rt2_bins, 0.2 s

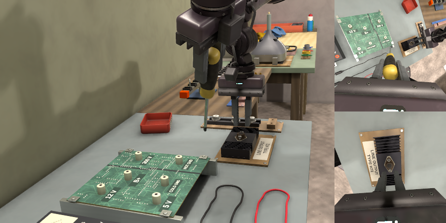R 437 -94 71, 0 0 -100, 98 -18 0, 19. L 485 219 274, 13 -48 -87, -57 -75 33, 30. Base. Camera 421 832 397, 21 -93 -30, -98 -20 -8

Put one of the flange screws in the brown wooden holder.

0 128 128 120 128 128 128 211 128 128 128 128 128 128 254 128 128 128
